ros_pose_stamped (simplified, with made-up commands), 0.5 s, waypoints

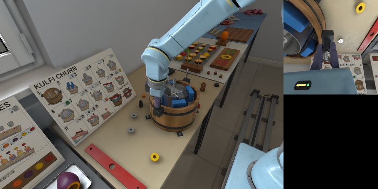R 484 30 174, 0 0 -100, -26 97 0, 18. Base. Camera 243 393 564, 52 -59 -62, -78 -62 -6
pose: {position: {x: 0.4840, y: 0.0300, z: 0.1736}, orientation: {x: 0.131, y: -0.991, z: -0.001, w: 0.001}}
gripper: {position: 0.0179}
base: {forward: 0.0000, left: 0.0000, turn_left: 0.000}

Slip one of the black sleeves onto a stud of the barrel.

pose: {position: {x: 0.4841, y: 0.0299, z: 0.1659}, orientation: {x: 0.137, y: -0.991, z: -0.002, w: 0.002}}
gripper: {position: 0.0332}
base: {forward: 0.0001, left: 0.0000, turn_left: 0.000}
